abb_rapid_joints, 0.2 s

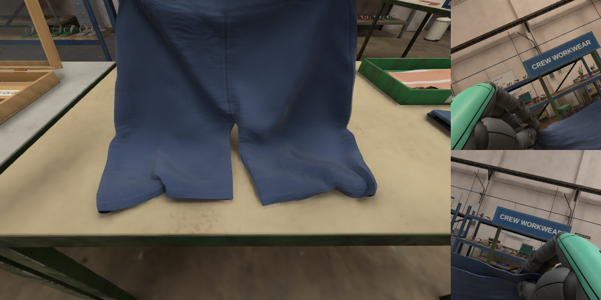R joints 78 56 -23 117 52 -48 45, 630 -174 307, 67 50 -54, 62 1 78, 0, tips 14 45 123, 22 55 126, 4 55 126, -12 47 121, -27 49 110. L joints 111 67 -60 122 43 -50 66, 624 165 307, 73 -32 -60, -63 1 -78, 0, tips 17 -47 122, 26 -56 126, 4 -52 125, -12 -48 122, -27 -50 109. Torso joints 98. Base. Head 0 24. Camera 240 0 304, 72 0 -69, 0 -100 0
T_ROB_R: MoveAbsJ [77.6,55.7,-22.8,117.4,52.5,-47.6,45.2], vmax, fine, tool0;
T_ROB_R: g_MoveTo 0.0;
T_ROB_R: Set_thumb [13.9,45.2,122.9];
T_ROB_R: Set_index [22.4,54.5,126.1];
T_ROB_R: Set_middle [4.0,55.1,126.4];
T_ROB_R: Set_ring [-12.5,47.0,121.3];
T_ROB_R: Set_little [-27.3,49.4,109.5];
T_ROB_L: MoveAbsJ [110.7,66.7,-60.2,121.5,42.7,-49.6,65.9], vmax, fine, tool0;
T_ROB_L: g_MoveTo 0.0;
T_ROB_L: Set_thumb [17.2,-46.6,122.1];
T_ROB_L: Set_index [26.3,-55.6,126.1];
T_ROB_L: Set_middle [3.6,-52.2,124.8];
T_ROB_L: Set_ring [-12.2,-48.2,121.9];
T_ROB_L: Set_little [-27.5,-49.5,109.1];
Set_torso [98.1];
Set_base [0.0,0.0,0.0];
Set_head [0.0,24.1];

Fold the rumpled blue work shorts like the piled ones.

T_ROB_R: MoveAbsJ [78.8,53.3,-26.6,112.6,51.6,-46.6,43.7], vmax, fine, tool0;
T_ROB_R: Set_thumb [18.7,72.4,108.6];
T_ROB_R: Set_index [19.5,35.5,117.8];
T_ROB_R: Set_middle [4.8,43.4,120.3];
T_ROB_R: Set_ring [-12.4,46.9,121.2];
T_ROB_L: MoveAbsJ [111.5,63.9,-64.4,116.7,42.0,-48.0,65.3], vmax, fine, tool0;
T_ROB_L: Set_thumb [19.2,-70.8,108.9];
T_ROB_L: Set_index [19.6,-36.3,117.5];
T_ROB_L: Set_middle [4.4,-45.0,121.0];
T_ROB_L: Set_ring [-12.2,-48.1,121.9];
T_ROB_L: Set_little [-27.4,-49.5,109.1];
Set_base [0.0,0.1,0.0];
